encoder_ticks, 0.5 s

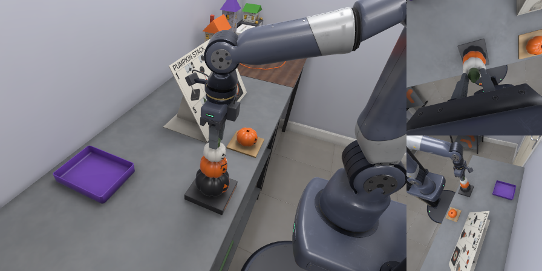R joints -13 14 92 0 74 -167, 424 88 207, 0 0 -100, 1 -100 0, 30. Torso joints 487. Base. Camera 259 574 630, 30 -72 -63, -91 -41 3
1897,2208,3094,2051,2889,143,30,487,0,0,2048

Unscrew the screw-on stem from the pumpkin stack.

1897,2208,3095,2051,2888,342,34,487,0,0,2048
